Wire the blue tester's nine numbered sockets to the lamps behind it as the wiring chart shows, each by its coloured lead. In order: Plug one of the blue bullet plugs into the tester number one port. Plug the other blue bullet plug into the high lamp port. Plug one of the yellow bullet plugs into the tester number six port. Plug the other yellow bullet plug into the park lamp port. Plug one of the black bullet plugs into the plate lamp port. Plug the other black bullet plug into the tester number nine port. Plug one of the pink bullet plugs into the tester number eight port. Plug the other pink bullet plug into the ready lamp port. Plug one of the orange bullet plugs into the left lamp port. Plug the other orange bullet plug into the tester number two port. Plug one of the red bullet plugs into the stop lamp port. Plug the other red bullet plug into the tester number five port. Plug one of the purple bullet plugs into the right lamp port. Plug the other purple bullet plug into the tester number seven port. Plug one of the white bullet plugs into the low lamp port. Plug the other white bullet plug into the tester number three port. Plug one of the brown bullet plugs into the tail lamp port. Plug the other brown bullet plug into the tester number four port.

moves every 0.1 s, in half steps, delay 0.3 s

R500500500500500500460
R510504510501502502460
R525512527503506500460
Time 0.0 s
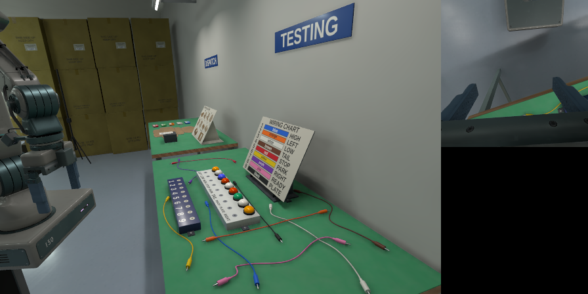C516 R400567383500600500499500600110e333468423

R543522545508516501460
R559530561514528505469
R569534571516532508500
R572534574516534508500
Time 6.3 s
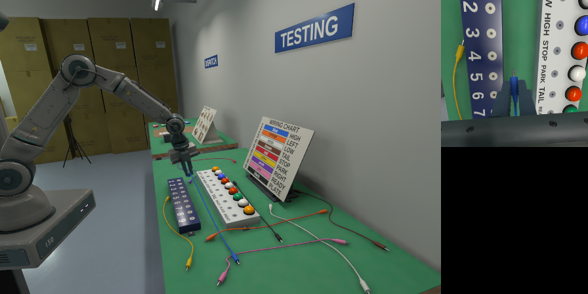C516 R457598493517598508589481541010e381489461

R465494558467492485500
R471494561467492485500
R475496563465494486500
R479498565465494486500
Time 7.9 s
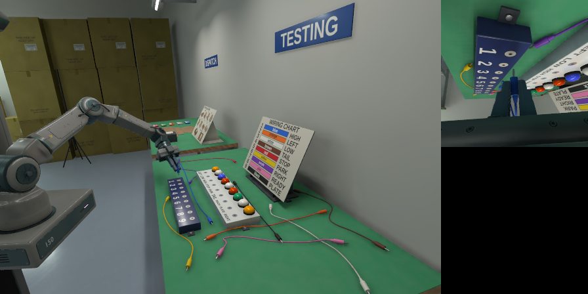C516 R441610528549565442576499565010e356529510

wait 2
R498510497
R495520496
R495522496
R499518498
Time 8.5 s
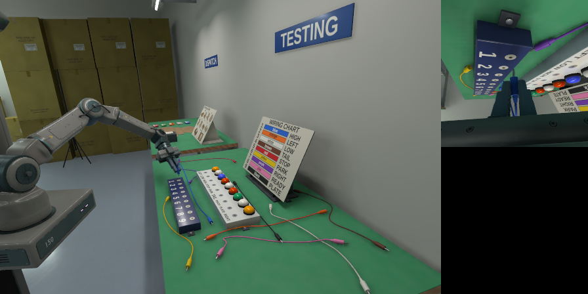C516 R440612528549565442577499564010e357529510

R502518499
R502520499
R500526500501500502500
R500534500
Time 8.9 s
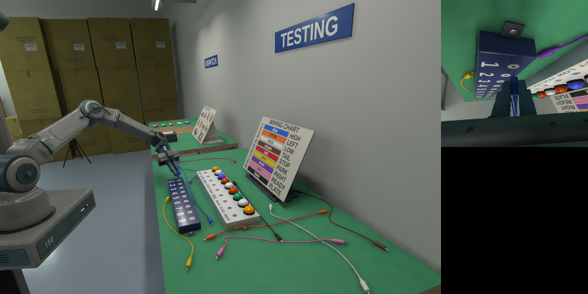C516 R440615528549565442577499564010e357532511

R500538500502500503500
R500540500504500505500
R500540500
R500540500
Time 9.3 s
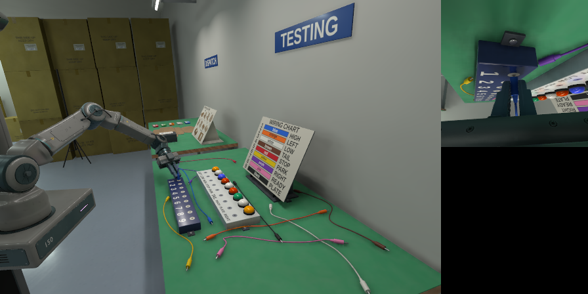C516 R440619528549564442577499564010e357535512

R500542500
hold
hold
R499530498
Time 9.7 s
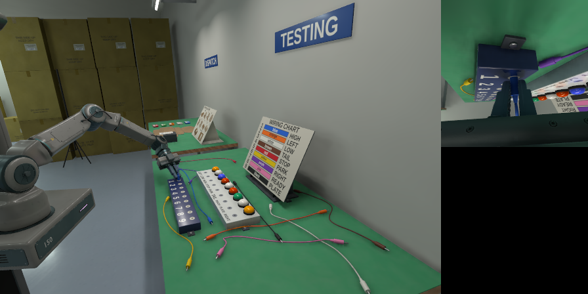C516 R440619528550564441577499564010e357536512

R499518498505500506500
R500508497504500505500
R500500497
R500498497
R499496498501500502500
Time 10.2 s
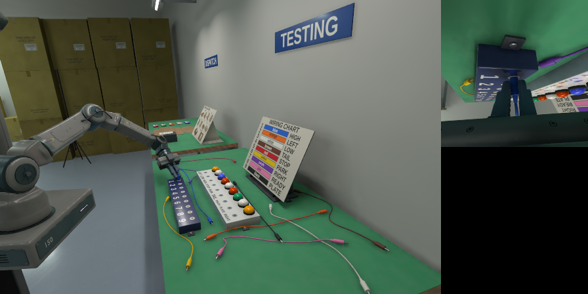C516 R440619528549564441577499564010e357535512

hold
hold
R499498498500500500517
hold
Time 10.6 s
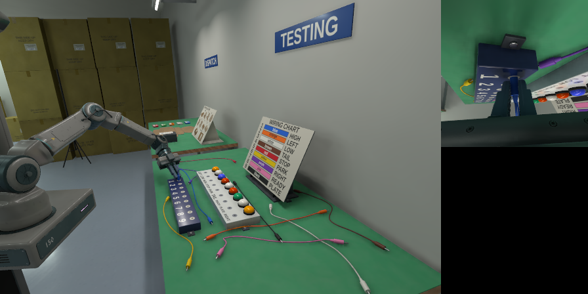C516 R440619528549565442577500564010e357534511

R500498500
hold
R495492506
R483476520
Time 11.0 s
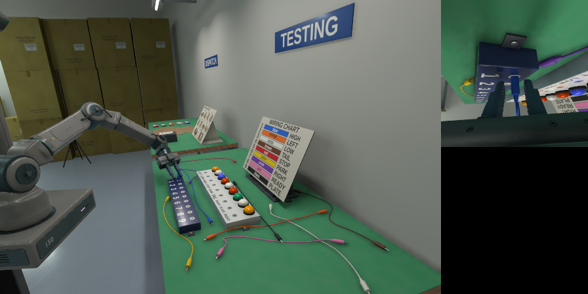C516 R440619528549565442577500564027e357534511

R468454538
R457432549500502500500
R470426527501504502500
R500436480501506502500
R530454433501508502500
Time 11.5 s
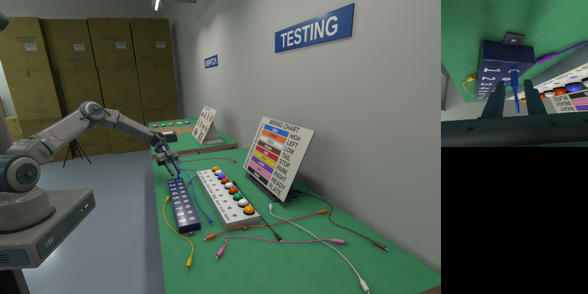C516 R435612533549565442577500564027e354531511

R548476410503510500500
R555492403504510502500
R558498400502508503500
R558500400501508502500
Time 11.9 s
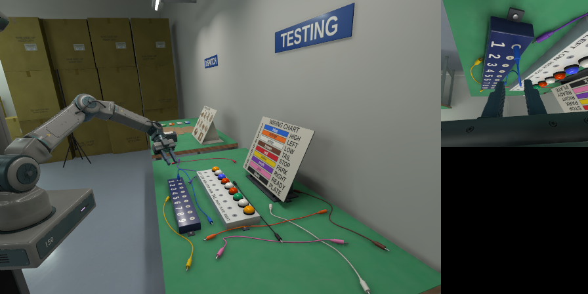C516 R437600527545567441580500561027e355520506

R558500400503510500500
R557500401503510500500
R558500400501508502500
R557500401501508502500
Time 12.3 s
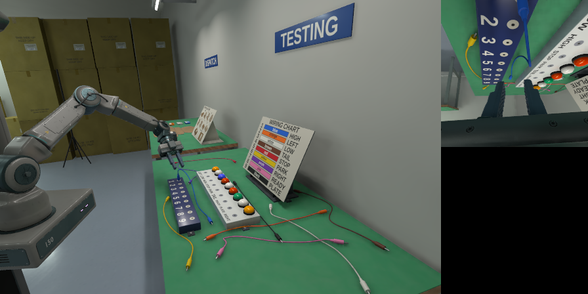C516 R449599506540568439584500555027e363515501

R557502401501508502500
R555506400501510502500
R557512401501510502500
R555522403503508500500
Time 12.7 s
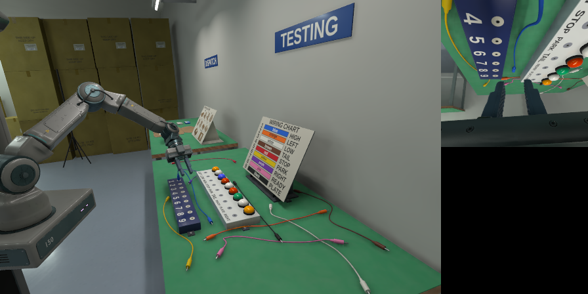C516 R463600482535570438587500549027e372512495

R553534407503508500500
R548542413501508502500
R542550425500508500500
R532548442500506500500
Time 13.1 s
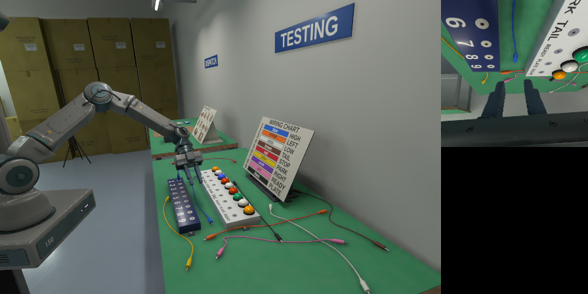C516 R473603464531571436590500543027e384515489

R522540459
R512526476
R506512491
hold
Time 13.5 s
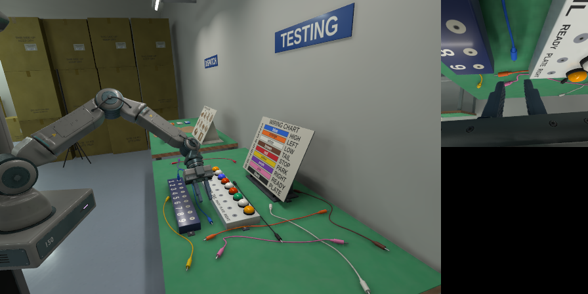C516 R482614448527571435592501538027e395522485

hold
hold
R499516498500502500500
R501532494502504499500
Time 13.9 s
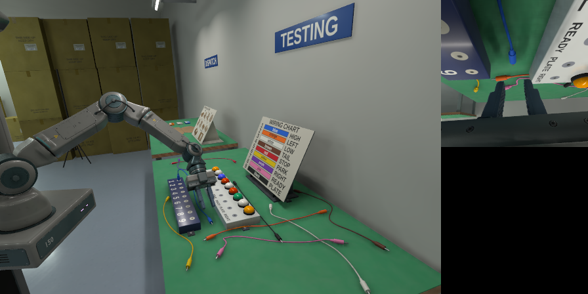C516 R483616447527571435592500539027e396523485

R501542494502504499500
R501540494
R500536497500502500500
R500530497
